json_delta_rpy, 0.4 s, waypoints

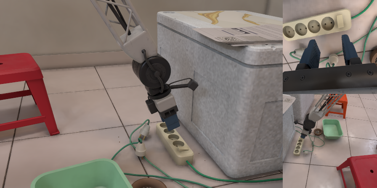R 753 -792 132, 24 -27 -93, -73 -68 0, 46. Camera 31 -1067 548, 82 42 -39, 47 -88 2

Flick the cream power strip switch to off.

{"arm": {"position": {"x": -14.4, "y": 56.9, "z": 27.9}, "rotation": {"roll": 0.6, "pitch": 0.8, "yaw": 1.6}, "grip": 1.00}}
